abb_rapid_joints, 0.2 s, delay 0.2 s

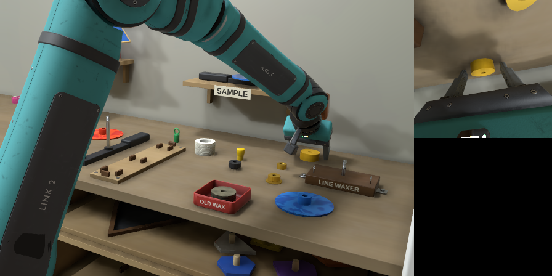R joints -1 19 99 32 26 -45, 940 67 20, 61 24 -75, -37 93 0, 73. Camera -42 -544 370, 67 69 -28, 72 -69 4
MoveAbsJ [-1.0,18.7,99.1,31.7,26.3,-45.1], vmax, fine, tool0;
g_MoveTo 72.6;

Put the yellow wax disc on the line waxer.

MoveAbsJ [-0.9,18.8,98.9,32.2,26.7,-45.9], vmax, fine, tool0;
g_MoveTo 42.6;
